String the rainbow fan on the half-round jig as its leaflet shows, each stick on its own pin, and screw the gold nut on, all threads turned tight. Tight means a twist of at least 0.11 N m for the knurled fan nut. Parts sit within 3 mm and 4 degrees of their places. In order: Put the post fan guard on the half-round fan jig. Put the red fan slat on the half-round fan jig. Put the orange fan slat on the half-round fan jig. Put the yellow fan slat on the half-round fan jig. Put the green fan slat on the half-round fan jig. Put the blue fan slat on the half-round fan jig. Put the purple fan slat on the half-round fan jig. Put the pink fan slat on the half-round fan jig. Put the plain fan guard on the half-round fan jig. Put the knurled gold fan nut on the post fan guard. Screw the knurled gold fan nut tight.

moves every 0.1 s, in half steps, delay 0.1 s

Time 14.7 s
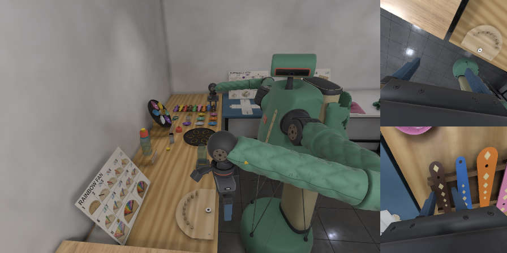C528 R541731767500600500401500513038e660662731 L517642379500600500490500600110e636616350

hold
hold
R502498498502500500496
hold
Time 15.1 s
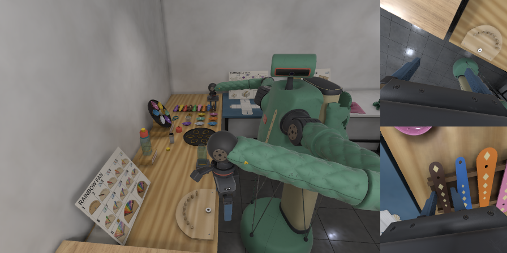C528 R541731767500600500401500513030e660662731 L517642379500600500490500600110e636616350

R502496498500500500496
hold
R502496500500500502496
hold
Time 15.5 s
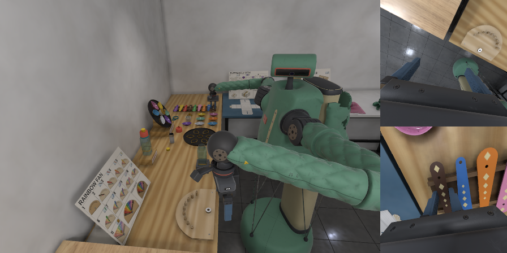C528 R541731767500600500401500513024e660662731 L517642379500600500490500600110e636616350

R502498498500500500496
hold
hold
R500494500
R502490500
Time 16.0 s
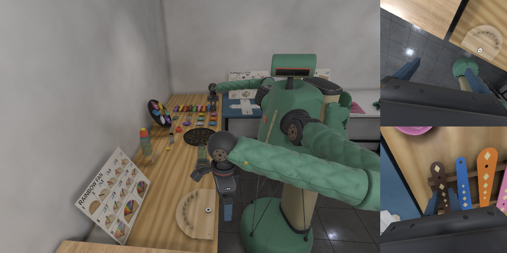C528 R541731767500600500401500513024e661662731 L517642379500600500490500600110e636616350

R502482498
R502474498
R502470498e498504500
R502468498
